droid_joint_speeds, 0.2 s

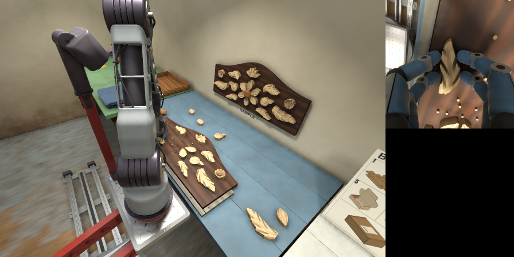R joints -58 19 137 0 24 40, 492 307 38, 0 -1 -100, 95 32 0, 22, tips 19 -20 145, 18 18 145, -18 24 146, -18 -25 147. Torso joints 348. Base. Camera 203 -402 669, 47 64 -60, 81 -58 1

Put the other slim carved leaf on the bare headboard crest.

[0.00, 0.00, 0.00, 0.00, 0.00, 0.00, 0.78, 0.000, -0.018, 0.003, 0.000, 0.017, 0.003, 0.000, 0.011, 0.001, 0.000, -0.011, 0.001, 0.000, 0.000, 0.000, 0.00]
